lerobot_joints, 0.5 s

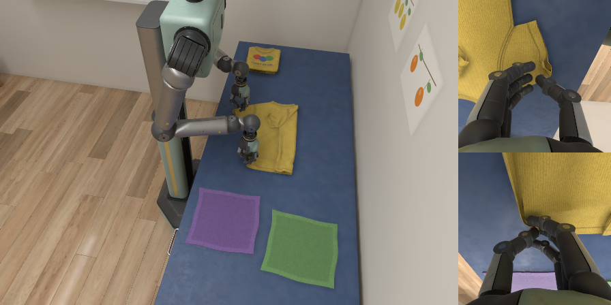R joints -24 9 -17 119 9 -96 10, 295 -175 817, -3 -1 -100, 100 1 -3, 0, tips 0 -1 142, 23 -3 142, 0 14 149, -23 -3 142. L joints -31 25 -35 130 25 -91 17, 209 155 836, 0 -1 -100, -100 0 0, 4, tips 0 11 144, 23 -8 146, 0 -11 147, -23 -8 146. Torso joints 868. Base. Camera 380 -1187 2071, -11 63 -77, 99 17 0
{"right_j1.pos": -24.0, "right_j2.pos": 8.5, "right_j3.pos": -16.8, "right_j4.pos": 119.5, "right_j5.pos": 8.7, "right_j6.pos": -95.7, "right_j7.pos": 9.8, "right_grip.pos": 0, "right_thumb_x.pos": 0.0, "right_thumb_y.pos": -1.0, "right_thumb_z.pos": 141.5, "right_index_x.pos": 23.0, "right_index_y.pos": -2.6, "right_index_z.pos": 142.0, "right_middle_x.pos": 0.0, "right_middle_y.pos": 14.4, "right_middle_z.pos": 148.6, "right_ring_x.pos": -23.0, "right_ring_y.pos": -2.9, "right_ring_z.pos": 142.1, "left_j1.pos": -31.2, "left_j2.pos": 25.3, "left_j3.pos": -35.0, "left_j4.pos": 130.3, "left_j5.pos": 24.7, "left_j6.pos": -90.7, "left_j7.pos": 17.4, "left_grip.pos": 3, "left_thumb_x.pos": 0.0, "left_thumb_y.pos": 10.5, "left_thumb_z.pos": 143.5, "left_index_x.pos": 23.0, "left_index_y.pos": -8.0, "left_index_z.pos": 146.2, "left_middle_x.pos": 0.0, "left_middle_y.pos": -11.2, "left_middle_z.pos": 147.1, "left_ring_x.pos": -23.0, "left_ring_y.pos": -8.3, "left_ring_z.pos": 146.2, "t1.pos": 868.0, "forward.pos": 0.0, "left.pos": 0.0, "turn_left.pos": 0.0}

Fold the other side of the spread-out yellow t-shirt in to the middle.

{"right_j1.pos": -24.0, "right_j2.pos": 8.5, "right_j3.pos": -16.8, "right_j4.pos": 119.4, "right_j5.pos": 8.7, "right_j6.pos": -95.7, "right_j7.pos": 9.8, "right_grip.pos": 0, "right_thumb_x.pos": 0.0, "right_thumb_y.pos": 12.7, "right_thumb_z.pos": 132.9, "right_index_x.pos": 23.0, "right_index_y.pos": -5.0, "right_index_z.pos": 141.0, "right_middle_x.pos": 0.0, "right_middle_y.pos": -6.5, "right_middle_z.pos": 140.5, "right_ring_x.pos": -23.0, "right_ring_y.pos": -3.9, "right_ring_z.pos": 141.1, "left_j1.pos": -31.0, "left_j2.pos": 27.2, "left_j3.pos": -37.4, "left_j4.pos": 130.7, "left_j5.pos": 24.5, "left_j6.pos": -90.0, "left_j7.pos": 20.5, "left_grip.pos": 14, "left_thumb_x.pos": 0.0, "left_thumb_y.pos": 18.7, "left_thumb_z.pos": 145.2, "left_index_x.pos": 23.0, "left_index_y.pos": -16.7, "left_index_z.pos": 146.6, "left_middle_x.pos": 0.0, "left_middle_y.pos": -17.4, "left_middle_z.pos": 147.1, "left_ring_x.pos": -23.0, "left_ring_y.pos": -16.7, "left_ring_z.pos": 146.6, "t1.pos": 868.0, "forward.pos": 0.0, "left.pos": 0.0, "turn_left.pos": 0.0}
